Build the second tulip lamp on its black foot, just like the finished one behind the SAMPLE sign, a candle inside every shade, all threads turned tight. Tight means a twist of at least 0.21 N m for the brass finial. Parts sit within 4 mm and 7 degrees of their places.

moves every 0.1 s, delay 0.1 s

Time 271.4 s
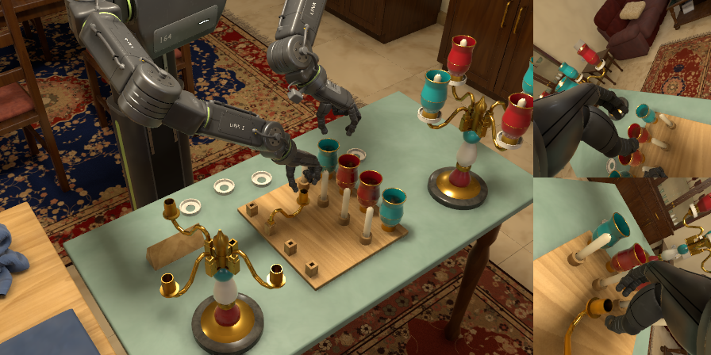C542 R520742513514597480581500559038t513514604i520564606m505565605r491534556l482533550e442655481 L535689498504600499400504500037t512486604i520436605m505436605r492466555l482467550e524613566

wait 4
R499500500
hold
hold
hold
R498508502
R498516502t500502501i500497500m500497500
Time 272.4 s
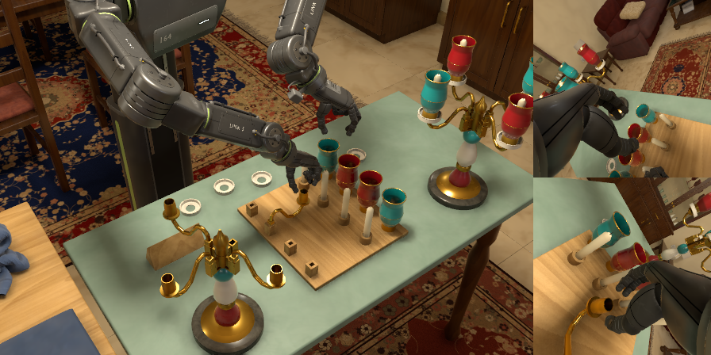C542 R520742513514597480581500558038t513514604i520564606m505565605r491534556l482533550e442655481 L535689498504600499400504500037t512486604i520436605m505436605r492466555l482467550e525613566

R498523502t500508501i500491500m500491500
R499523501t500512500i500487500m500488500
R499517501i500494500m500491500
R499509502t500507499i499496499m500497499r500500499
Rt501511497i499494498m500495498r500500498l500500498
